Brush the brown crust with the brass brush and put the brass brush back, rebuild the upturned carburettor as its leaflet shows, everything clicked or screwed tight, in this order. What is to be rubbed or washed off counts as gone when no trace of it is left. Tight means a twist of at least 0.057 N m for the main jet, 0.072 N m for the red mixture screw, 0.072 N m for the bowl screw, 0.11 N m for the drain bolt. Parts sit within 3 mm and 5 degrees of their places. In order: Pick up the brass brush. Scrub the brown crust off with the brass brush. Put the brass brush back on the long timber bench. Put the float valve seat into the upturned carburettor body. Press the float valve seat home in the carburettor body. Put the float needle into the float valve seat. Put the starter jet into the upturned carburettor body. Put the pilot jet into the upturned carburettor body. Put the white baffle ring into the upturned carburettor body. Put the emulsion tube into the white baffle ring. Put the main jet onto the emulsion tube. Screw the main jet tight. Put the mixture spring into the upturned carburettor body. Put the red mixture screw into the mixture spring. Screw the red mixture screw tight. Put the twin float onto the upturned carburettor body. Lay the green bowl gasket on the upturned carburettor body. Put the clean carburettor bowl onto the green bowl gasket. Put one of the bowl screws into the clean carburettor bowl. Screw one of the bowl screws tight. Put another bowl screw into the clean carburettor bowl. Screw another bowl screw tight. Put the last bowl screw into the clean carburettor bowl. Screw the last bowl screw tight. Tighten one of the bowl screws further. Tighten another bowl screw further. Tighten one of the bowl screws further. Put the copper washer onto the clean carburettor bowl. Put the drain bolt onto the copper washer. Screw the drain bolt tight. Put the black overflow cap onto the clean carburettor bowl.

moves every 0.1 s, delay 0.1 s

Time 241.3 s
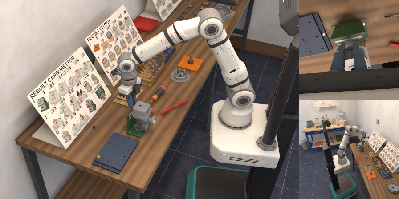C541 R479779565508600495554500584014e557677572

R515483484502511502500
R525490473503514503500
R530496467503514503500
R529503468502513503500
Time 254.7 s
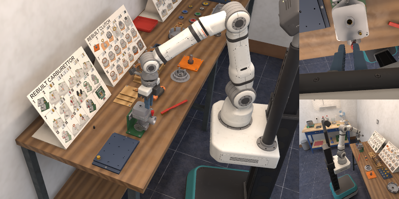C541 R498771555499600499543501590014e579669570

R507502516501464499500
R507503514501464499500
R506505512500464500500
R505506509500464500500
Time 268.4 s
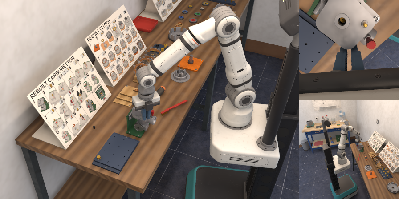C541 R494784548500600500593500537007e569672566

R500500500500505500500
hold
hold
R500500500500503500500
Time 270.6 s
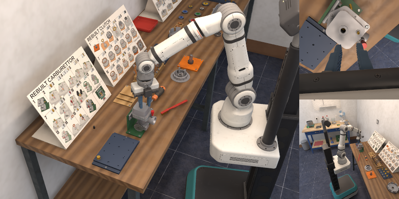C541 R493771557500600500592500539027e575670570

R492510553501491500500
R492513552501492500500
R492515552501493500500
R492518551501493500500
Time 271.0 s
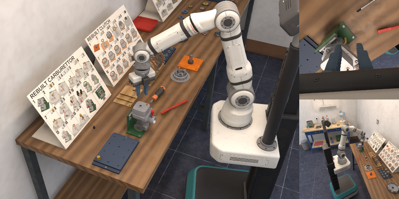C541 R489774579500600500586500551027e571671576

R492519550501493500500
R492520549501492500500
R492522549501492500500
R492524548500492500500
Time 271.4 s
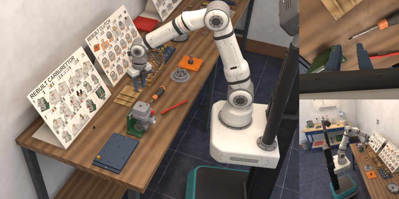C541 R486782600500600500580500560027e563674583

R492526547500492500500
R493530544501492500500
R494532539501492500500
R495531530501492501500
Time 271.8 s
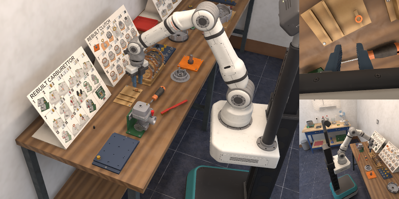C541 R482793619501600499573500569027e553681593

R497527520501492501500
R499519510501494500500
R499512504500496500500
R500506501
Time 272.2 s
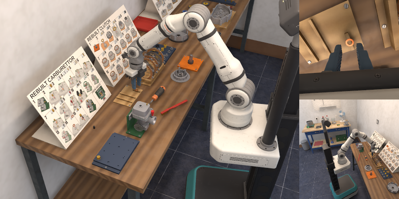C541 R481804629500600500565500576027e547686599

hold
hold
hold
hold
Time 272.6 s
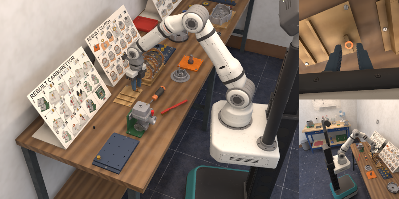C541 R481806629500600500563500577027e546687600

R500503499
R500507500
R500509500
R500509500
hold
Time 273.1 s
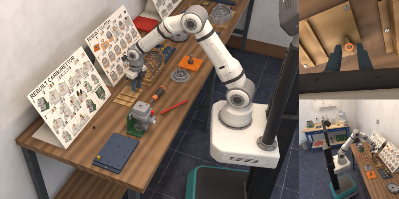C541 R481808629500600500563500577027e545688600

R500502500
hold
R500500500501500500496
hold
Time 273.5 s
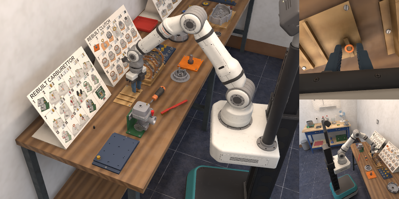C541 R481810629500600500564500577027e544689601

hold
R501500500500500500496
hold
R500500500500500500496
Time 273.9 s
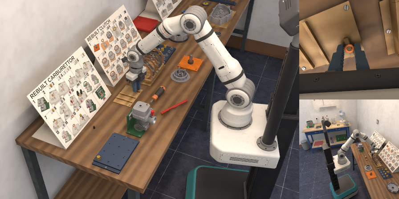C541 R481810629500600500563500577019e544689600

hold
R500500500500500500496
hold
R500499500500500500496
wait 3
R500496500
R501491499
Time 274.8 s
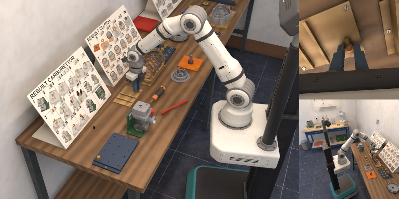C541 R481810629500600500563500577017e544689600

R501485494500498500500
R502480486500496500500
R503474474500495500500
R504470465500496500500
